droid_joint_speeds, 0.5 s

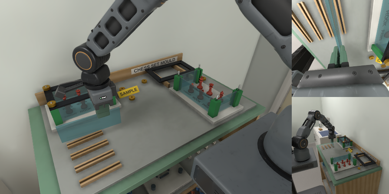R joints -37 42 91 0 46 -48, 464 307 119, 1 0 -100, 100 -8 1, 4. Torso joints 523. Base. Camera 11 418 495, 70 -41 -58, -52 -85 -1

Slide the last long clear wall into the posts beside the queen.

[0.33, -0.54, 0.55, 0.01, -0.01, 0.30, 1.00, 0.000, 0.000, 0.000, 0.000]
